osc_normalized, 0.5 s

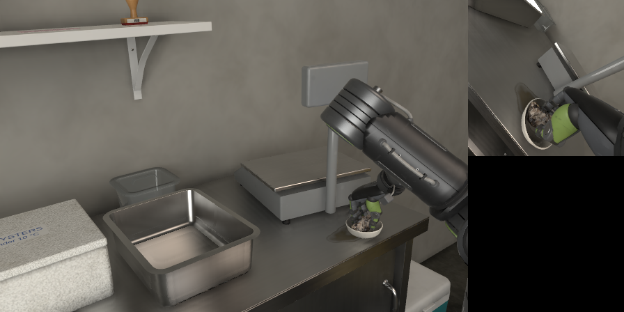R 206 -495 39, -9 -10 -99, 76 -64 0, 26, tips 15 28 113, 25 73 114, 6 69 115, -11 65 111, -28 66 100. Camera 330 488 564, 19 -92 -34, -98 -19 -4

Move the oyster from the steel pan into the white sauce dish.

[-0.001, 0.002, 0.007, 0.000, 0.000, 0.000, 0.40, -0.007, -0.105, 0.028, 0.002, 0.045, 0.001, 0.000, 0.061, 0.018, 0.000, 0.007, 0.000, 0.000, 0.000, 0.000]
